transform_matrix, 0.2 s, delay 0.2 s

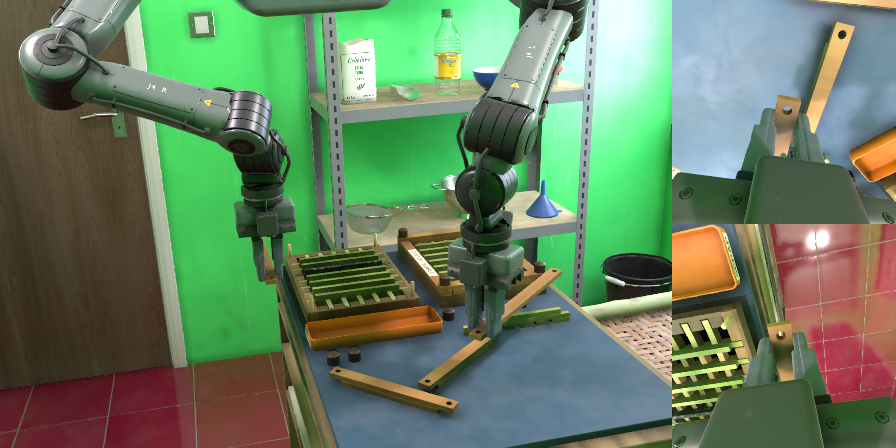R 251 -149 115, 0 0 -100, 0 -100 0, 19. L 509 130 96, -1 0 -100, -78 -63 0, 19. Base. Camera 1414 -254 594, -93 18 -33, 21 98 -5
right matrix: 1.000 -0.001 0.001 0.251 -0.001 -1.000 -0.003 -0.149 0.001 0.003 -1.000 0.115; gripper: 0.019
left matrix: 0.629 -0.778 -0.006 0.509 -0.778 -0.629 0.000 0.130 -0.004 0.004 -1.000 0.096; gripper: 0.019
base: 0.000 0.000 0.000

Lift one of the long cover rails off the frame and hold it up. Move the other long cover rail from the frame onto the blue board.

right matrix: 1.000 -0.001 0.000 0.250 -0.001 -1.000 -0.002 -0.149 0.000 0.002 -1.000 0.115; gripper: 0.000
left matrix: 0.500 -0.866 0.000 0.533 -0.866 -0.500 0.000 0.133 0.000 -0.001 -1.000 0.049; gripper: 0.000
